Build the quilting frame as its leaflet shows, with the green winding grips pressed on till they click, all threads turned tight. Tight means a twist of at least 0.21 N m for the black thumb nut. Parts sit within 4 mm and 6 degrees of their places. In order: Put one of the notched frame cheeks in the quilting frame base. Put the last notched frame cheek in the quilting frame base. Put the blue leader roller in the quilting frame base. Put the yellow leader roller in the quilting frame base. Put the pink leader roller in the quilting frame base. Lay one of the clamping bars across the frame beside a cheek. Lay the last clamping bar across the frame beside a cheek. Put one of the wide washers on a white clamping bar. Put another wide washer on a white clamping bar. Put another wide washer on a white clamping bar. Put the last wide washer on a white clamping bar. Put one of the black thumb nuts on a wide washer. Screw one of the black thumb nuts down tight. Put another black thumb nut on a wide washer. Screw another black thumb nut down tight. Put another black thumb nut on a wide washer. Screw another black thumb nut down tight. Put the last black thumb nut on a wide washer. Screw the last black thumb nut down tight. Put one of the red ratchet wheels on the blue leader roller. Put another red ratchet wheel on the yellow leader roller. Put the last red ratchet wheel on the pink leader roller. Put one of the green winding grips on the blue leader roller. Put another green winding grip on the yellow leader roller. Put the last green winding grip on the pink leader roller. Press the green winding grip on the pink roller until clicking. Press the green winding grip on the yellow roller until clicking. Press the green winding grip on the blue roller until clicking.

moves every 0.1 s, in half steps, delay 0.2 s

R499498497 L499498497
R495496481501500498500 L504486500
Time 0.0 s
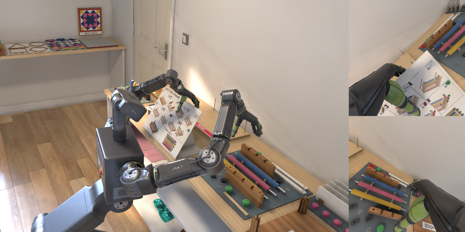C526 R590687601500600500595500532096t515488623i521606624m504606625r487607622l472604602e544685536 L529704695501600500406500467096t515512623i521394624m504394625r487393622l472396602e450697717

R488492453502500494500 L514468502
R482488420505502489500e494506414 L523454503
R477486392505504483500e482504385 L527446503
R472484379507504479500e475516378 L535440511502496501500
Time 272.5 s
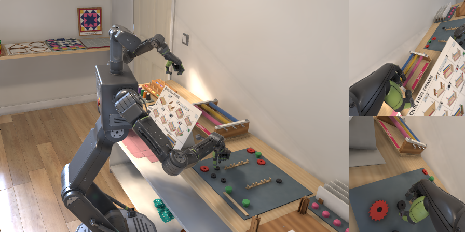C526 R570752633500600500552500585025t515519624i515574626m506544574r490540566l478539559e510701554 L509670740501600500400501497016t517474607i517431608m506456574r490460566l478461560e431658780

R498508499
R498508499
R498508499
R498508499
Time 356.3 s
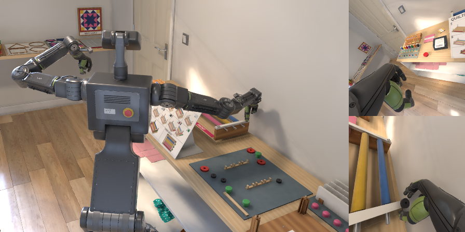C526 R625731733500600500520500598042t515517625i524574626m506574626r490541566l478539560e572681653 L382670726501600500469501405016t517474607i517431608m506456574r490460566l478461560e317658667

Rt500502500i500500501m500499500
Rt500503499i500499500m500498499
Rt500501500i500501500m500501500
Ri500500499m500501500
Ri500501500
Rt500499500
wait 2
Rt500505500i500495500m500495500
Rt500505500
Ri500495500m500495500
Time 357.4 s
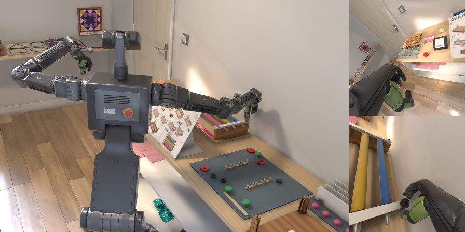C526 R625731733500600500520500598036t515521624i524572625m506572625r490540566l479539560e572681653 L382670726501600500469501405016t517474607i517431608m506456574r490460566l478461560e317658667

Rt500504500i500495500m500495500
Rt500504500i500495500m500495500
Rt500499500i500495500m500495500
Ri500495500m500499500
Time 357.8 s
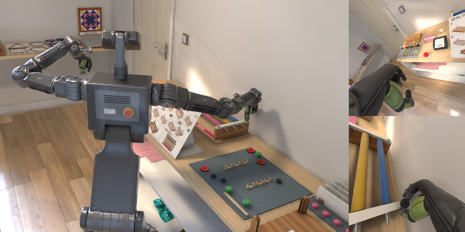C526 R625731733500600500520500598026t515526624i524567625m506566625r490540566l479539560e572681653 L382670726501600500469501405016t517474607i517431608m506456574r490460566l478461560e317658667

Ri500495500
Rt500502500i500499500m500499500
Rt501512498i499495498m500494498r500500499l500500499
Rt501519495i498492497m500491497r500500497l500500497
Rt502521493i498490496m499490495
Rt502521493i498489496m499489495r500500497
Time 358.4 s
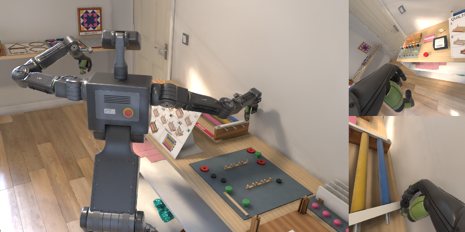C526 R625731733500600500520500598020t515528624i524561625m507563625r490540565l479539559e572681653 L382670726501600500469501405016t517474607i517431608m506456574r490460566l478461560e317658667

Rr500500497l501500498
R498496498500500500500t502521493m500489495l501501498
Rt502522493m500488495r500500497l501501498
Rt502523492i498489496r500500497l500500498
R500496498500506500500l500500498
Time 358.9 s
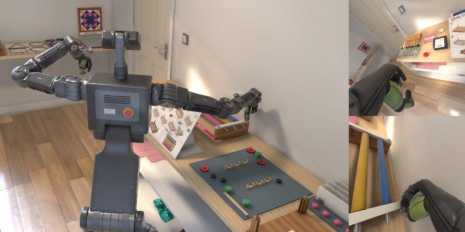C526 R625731733500600500520500598018t515528624i524560625m507563625r491540560l479540555e572681653 L382670726501600500469501405016t517474607i517431608m506456574r490460566l478461560e317658667

R500496498500522500500t502524492i498488496m499487495r499501497l500500498
R500496498500534500500t502525491l500501498
R500496498500536500500t503528489i498487495m499485493
R500496498500538498500t505529489i497487495r500501499l500501499
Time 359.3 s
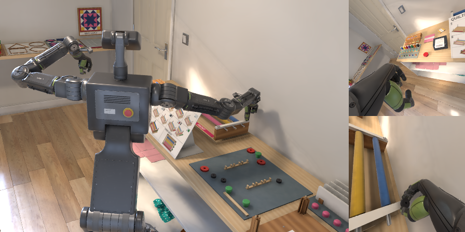C526 R625731734500600500530500595018t514528624i524560625m507563625r490541557l479540553e573681652 L382670726501600500469501405016t517474607i517431608m506456574r490460566l478461560e317658667

R500496498500538498500i497488495m499484492r500502499l500501499
R500496498500538500500t508529489
R502496496500538500500
R502496496500538498500
